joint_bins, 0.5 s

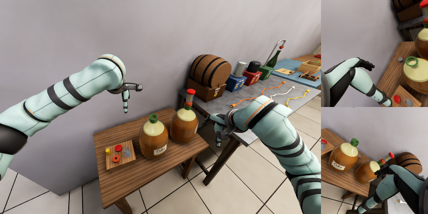R joints 35 55 -1 144 117 -150 115, 384 -256 1042, 0 0 -100, 100 0 0, 81, tips 13 -10 103, 18 89 104, 3 90 105. L joints 84 38 -48 97 93 -122 106, 555 56 1089, 0 0 -100, -100 1 0, 81, tips 13 10 103, 18 -89 104, 3 -89 105. Torso joints 250. Base. Camera 144 -16 1388, 77 -14 -63, -17 -99 2

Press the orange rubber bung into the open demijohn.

128 128 128 128 128 128 128 255 128 128 128 128 128 128 128 128 128 74 146 130 165 83 169 91 154 128 109 129 128 143 129 128 138 128 128 128 128 128
